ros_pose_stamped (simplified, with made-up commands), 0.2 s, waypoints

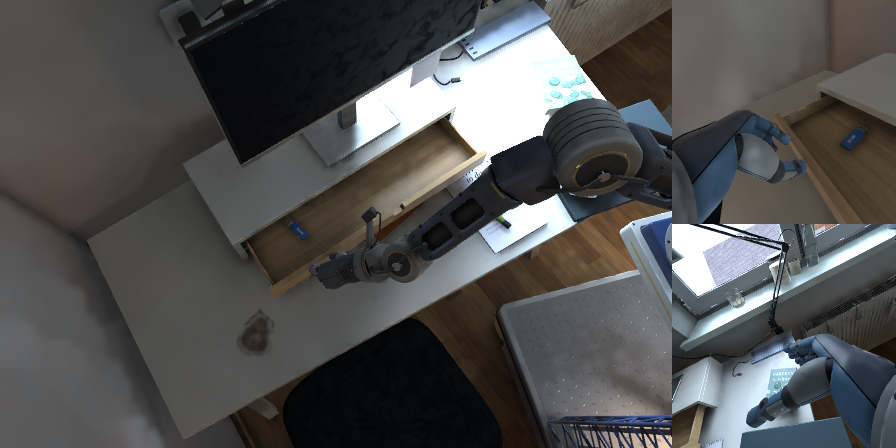R 621 13 321, 13 90 -43, 92 -27 -30, 81, tips 13 -10 103, 18 89 104, 3 90 105, -11 90 102. L 386 822 113, 51 21 -83, 29 -95 -7, 17, tips 13 -19 105, 12 -60 105, 5 -37 62, -8 -34 56. Camera 84 819 1038, 38 -4 -93, -24 -97 -6
right_pose: {position: {x: 0.6210, y: 0.0129, z: 0.3206}, orientation: {x: -0.721, y: -0.440, z: -0.340, w: 0.414}}
right_gripper: {position: 0.0806}
right_thumb: {thumb_x: 0.0125, thumb_y: -0.0103, thumb_z: 0.1033}
right_index: {index_x: 0.0178, index_y: 0.0890, index_z: 0.1043}
right_middle: {middle_x: 0.0033, middle_y: 0.0896, middle_z: 0.1053}
right_ring: {ring_x: -0.0106, ring_y: 0.0899, ring_z: 0.1022}
left_pose: {position: {x: 0.3865, y: 0.8217, z: 0.1125}, orientation: {x: -0.948, y: -0.133, z: -0.280, w: 0.074}}
left_gripper: {position: 0.0169}
left_thumb: {thumb_x: 0.0126, thumb_y: -0.0188, thumb_z: 0.1047}
left_index: {index_x: 0.0124, index_y: -0.0598, index_z: 0.1055}
left_middle: {middle_x: 0.0055, middle_y: -0.0366, middle_z: 0.0618}
left_ring: {ring_x: -0.0084, ring_y: -0.0338, ring_z: 0.0557}

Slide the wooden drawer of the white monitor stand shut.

right_pose: {position: {x: 0.6212, y: 0.0131, z: 0.3205}, orientation: {x: -0.721, y: -0.440, z: -0.340, w: 0.414}}
left_pose: {position: {x: 0.3714, y: 0.8162, z: 0.0866}, orientation: {x: -0.948, y: -0.091, z: -0.294, w: 0.079}}
left_gripper: {position: 0.0177}
left_thumb: {thumb_x: 0.0121, thumb_y: -0.0178, thumb_z: 0.1048}
left_index: {index_x: 0.0122, index_y: -0.0601, index_z: 0.1055}
left_middle: {middle_x: 0.0054, middle_y: -0.0367, middle_z: 0.0621}
left_ring: {ring_x: -0.0084, ring_y: -0.0339, ring_z: 0.0560}
